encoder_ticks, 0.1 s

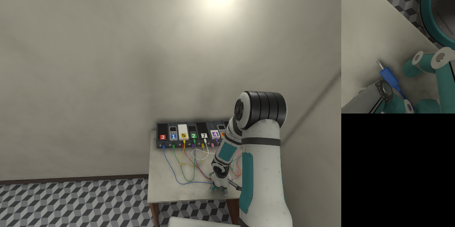R joints -1 47 127 -63 15 -23, 420 -54 6, -2 -24 -97, 6 97 -24, 39, tips 0 28 100, 21 -7 139, 16 22 108, -16 22 108, -21 -7 138. Torso joints 790. Base. Camera 25 196 922, 72 8 -69, 11 -99 0
2040,2583,3496,1333,2222,1782,39,0,28,100,21,-7,139,16,22,108,-16,22,108,-21,-7,138,790,0,0,2048

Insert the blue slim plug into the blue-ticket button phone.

2041,2591,3492,1318,2219,1796,39,0,28,99,14,-5,135,16,22,108,-16,22,108,-14,-5,134,790,0,0,2048
